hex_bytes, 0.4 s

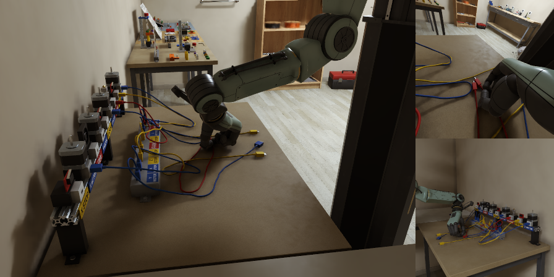R 8 436 860, -24 94 24, 72 0 70, 0, tips 23 45 129, 25 65 131, 8 52 90, -13 49 80. Base. Camera 434, 0 43 90, 100 1 0

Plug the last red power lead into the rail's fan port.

7B98407CA800800800FFB7FF82E8028097D67ED800800800800800800800800800
